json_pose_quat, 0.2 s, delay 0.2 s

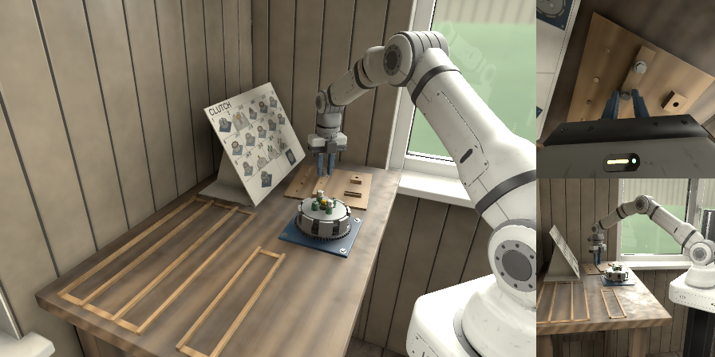R 16 -679 37, 0 0 -100, -99 15 0, 23. Base. Camera 540 220 507, -31 -84 -44, -94 34 1
{"arm": {"position": [0.016, -0.679, 0.037], "rotation": [0.001, 0.651, -0.759, -0.002], "gripper": 0.023}, "base": [0.000, 0.000, 0.000]}

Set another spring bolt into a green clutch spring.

{"arm": {"rotation": [0.005, 0.651, -0.759, 0.001], "gripper": 0.000}}
